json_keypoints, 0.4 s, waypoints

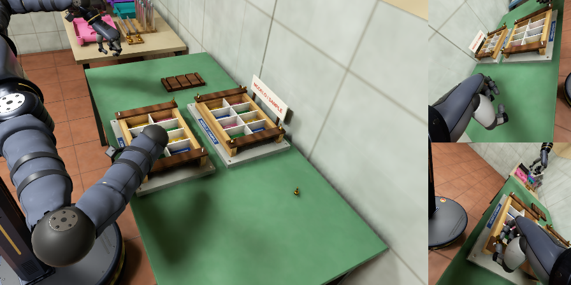R 318 -277 92, 0 0 -100, 19 98 0, 3, tips 17 34 106, 19 58 107, 6 45 63, -10 43 56, -22 42 51. L 460 270 172, 0 0 -100, -57 82 -1, 12, tips 17 -28 107, 17 -67 108, 7 -44 74, -10 -40 66, -21 -39 60. Base. Camera 68 -884 801, 48 55 -68, 80 -60 9
{"right": {"points": [317.0, -276.9, 212.5, 315.5, -288.0, 92.5, 319.7, -265.6, 92.5], "thumb": [17.3, 33.6, 106.2], "index": [18.5, 58.2, 107.5], "middle": [6.1, 44.6, 62.6], "ring": [-10.2, 43.2, 55.7], "little": [-22.0, 41.6, 51.1]}, "left": {"points": [459.2, 270.3, 292.3, 450.4, 283.1, 172.2, 468.9, 256.6, 172.4], "thumb": [17.4, -27.7, 106.5], "index": [17.4, -66.5, 107.7], "middle": [6.6, -43.5, 74.0], "ring": [-10.0, -39.6, 66.4], "little": [-21.0, -38.8, 59.8]}, "base": [0.0, 0.0, 0.000]}

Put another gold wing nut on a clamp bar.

{"right": {"points": [317.9, -276.4, 206.4, 316.6, -286.4, 86.4, 320.4, -266.3, 86.4], "thumb": [17.9, 36.4, 104.7], "index": [19.1, 54.1, 105.4], "middle": [6.1, 44.6, 62.5], "ring": [-10.4, 42.6, 55.8], "little": [-21.4, 41.1, 51.2]}, "left": {"points": [459.4, 270.3, 292.2, 450.5, 282.9, 172.1, 468.9, 256.7, 172.3], "thumb": [17.1, -28.4, 106.4], "index": [17.3, -66.4, 107.6], "middle": [6.6, -43.5, 73.9], "ring": [-10.1, -39.7, 66.4], "little": [-20.7, -38.6, 59.8]}, "base": [-0.1, 0.0, 0.000]}
